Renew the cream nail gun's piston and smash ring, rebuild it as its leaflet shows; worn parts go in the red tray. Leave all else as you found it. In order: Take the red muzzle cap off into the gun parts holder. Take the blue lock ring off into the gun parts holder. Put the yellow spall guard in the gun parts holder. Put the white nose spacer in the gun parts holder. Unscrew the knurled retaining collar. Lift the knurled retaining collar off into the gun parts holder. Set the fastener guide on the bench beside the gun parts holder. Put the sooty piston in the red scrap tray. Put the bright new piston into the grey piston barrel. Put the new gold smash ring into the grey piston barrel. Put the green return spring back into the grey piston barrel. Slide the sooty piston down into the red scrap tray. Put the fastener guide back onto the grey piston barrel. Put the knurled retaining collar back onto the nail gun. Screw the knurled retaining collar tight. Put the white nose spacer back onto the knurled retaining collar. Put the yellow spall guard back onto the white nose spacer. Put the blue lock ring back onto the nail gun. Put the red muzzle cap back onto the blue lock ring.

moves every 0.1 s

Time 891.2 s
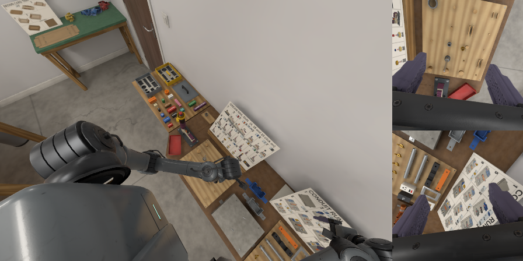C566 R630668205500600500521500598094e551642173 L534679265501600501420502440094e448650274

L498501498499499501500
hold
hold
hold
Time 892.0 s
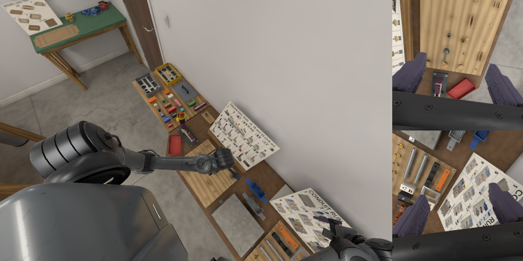C566 R630668205500600500521500598094e551642173 L527679276500600500420500440094e442651275

L473500546
L473500547
L474500547
L474500547
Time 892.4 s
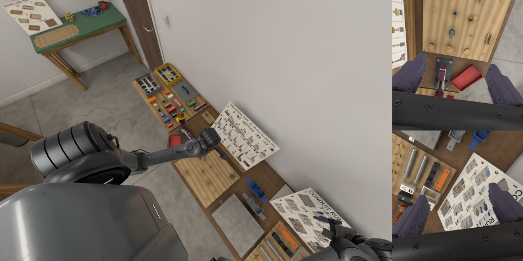C566 R630668205500600500521500598094e551642173 L515679297500600500420500440094e433650274

L473500547
L473501548
L474500548
L474500547
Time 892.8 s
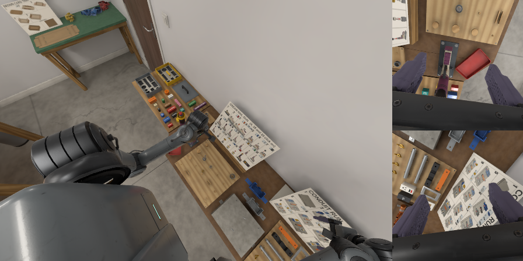C566 R630668205500600500521500598094e551642173 L503679318501600500420500440094e430650272

L474500547
L473500548
L474500547
L474500547
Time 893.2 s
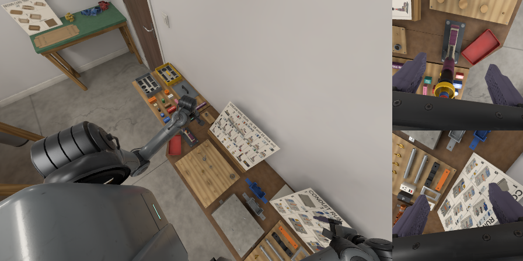C566 R630668205500600500521500598094e551642173 L491679339500600500420500440094e433650274

L474500548
L474500548
L476500545
L479500539
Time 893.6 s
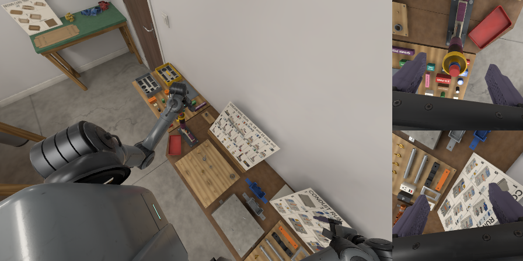C566 R630668205500600500521500598094e551642173 L480679359501600500420500440094e439649282

L485500528
L491500517
L496500508
hold
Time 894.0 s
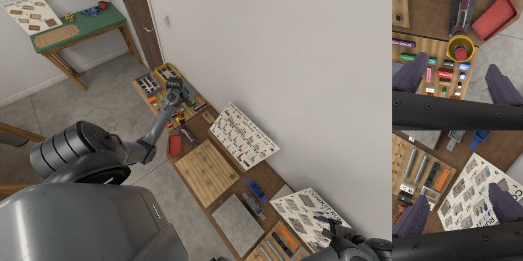C566 R630668205500600500521500598094e551642173 L476679366500600500420500440094e441648287

hold
hold
L498512497500500500460
L497524495500500500460
L498525495500500500460
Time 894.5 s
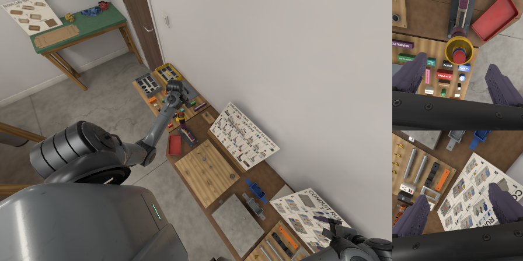C566 R630668205500600500521500598094e551642173 L475684365500600500420500440094e440649284

L500519499
L500513500
L500508499500500500460
L500504500500500500460
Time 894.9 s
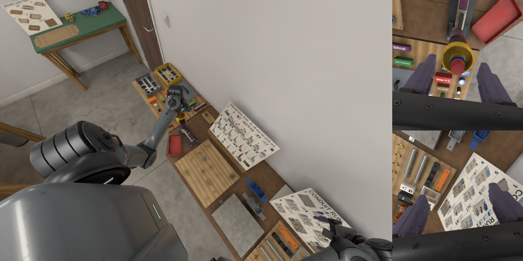C566 R630668205500600500521500598094e551642173 L475691364500600500420500440058e441649282

L500501501500500500460
L500500500500500500467
hold
hold
